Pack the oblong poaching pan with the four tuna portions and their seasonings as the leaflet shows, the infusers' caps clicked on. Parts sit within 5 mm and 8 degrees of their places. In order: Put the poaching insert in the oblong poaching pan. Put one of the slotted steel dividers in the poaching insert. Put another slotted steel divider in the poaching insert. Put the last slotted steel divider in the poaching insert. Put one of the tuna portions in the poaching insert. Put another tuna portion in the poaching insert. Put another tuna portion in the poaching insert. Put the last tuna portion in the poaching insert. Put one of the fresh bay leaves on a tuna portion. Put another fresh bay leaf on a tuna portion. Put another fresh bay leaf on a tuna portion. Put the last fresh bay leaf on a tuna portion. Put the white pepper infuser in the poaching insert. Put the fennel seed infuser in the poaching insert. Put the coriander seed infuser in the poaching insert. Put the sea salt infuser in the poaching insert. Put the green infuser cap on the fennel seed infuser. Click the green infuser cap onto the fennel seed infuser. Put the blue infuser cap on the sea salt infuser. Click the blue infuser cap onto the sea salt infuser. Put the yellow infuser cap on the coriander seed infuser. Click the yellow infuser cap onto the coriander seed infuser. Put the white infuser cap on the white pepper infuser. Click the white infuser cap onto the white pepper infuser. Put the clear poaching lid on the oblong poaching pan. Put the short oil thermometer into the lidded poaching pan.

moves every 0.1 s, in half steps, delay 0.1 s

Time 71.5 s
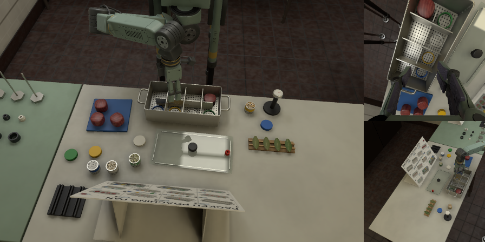C555 R482698421500600500534500406060e421664481

R390510470500468502500e482504549
R392514471500470502500e487498546
R392520471500470500500e489502538
R392526471500468502500e488516526
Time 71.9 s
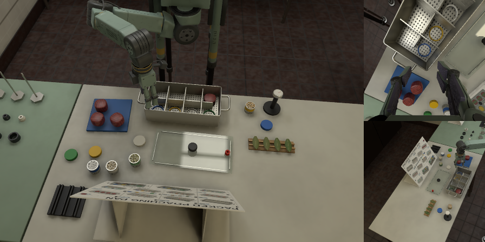C555 R459701415501600500553500415060e417665491

R400530472500470502500e489516520
R407532474500472502500e494506517
R423530480500476502500e495506511
R438530484500480502500e495514505
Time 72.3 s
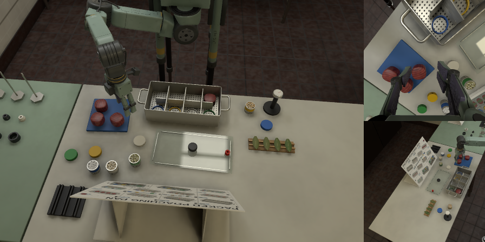C555 R440707410500600501569500427060e416667494

R458526488498484501500
R477522493498490501500
R491514496500494500500
R499506498
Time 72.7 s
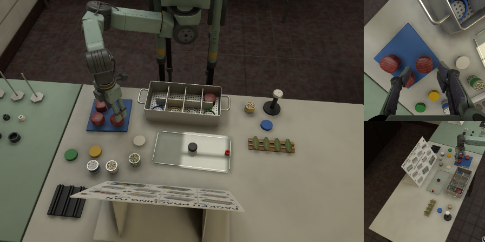C555 R434712408500600500574500433060e415670494

hold
hold
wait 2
R500518500
R500534500500498500500
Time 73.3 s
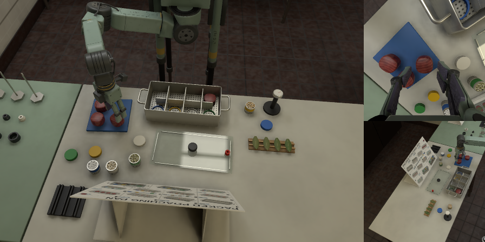C555 R434712408500600500575500433060e415671494

R500536500
R500524500
R500512500
hold
